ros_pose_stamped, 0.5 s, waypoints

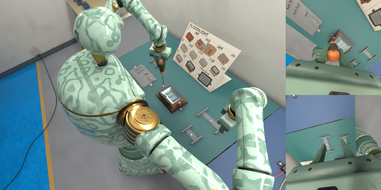R 370 -367 231, 0 1 -100, -100 0 0, 48. L 366 96 249, 1 0 -100, 49 -87 0, 33. Base. Camera 36 -443 855, 17 57 -81, 84 -51 -18
right_pose: {position: {x: 0.3696, y: -0.3668, z: 0.2313}, orientation: {x: -0.706, y: 0.708, z: 0.000, w: 0.004}}
right_gripper: {position: 0.0483}
left_pose: {position: {x: 0.3663, y: 0.0965, z: 0.2487}, orientation: {x: 0.968, y: 0.251, z: 0.004, w: 0.001}}
left_gripper: {position: 0.0326}
base: {forward: 0.0000, left: 0.0000, turn_left: 0.000}

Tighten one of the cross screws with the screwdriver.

right_pose: {position: {x: 0.3692, y: -0.3666, z: 0.2315}, orientation: {x: -0.706, y: 0.708, z: 0.000, w: 0.003}}
left_pose: {position: {x: 0.3642, y: 0.0946, z: 0.2454}, orientation: {x: 0.968, y: 0.249, z: 0.004, w: 0.001}}
left_gripper: {position: 0.0227}
base: {forward: 0.0002, left: -0.0005, turn_left: 0.001}
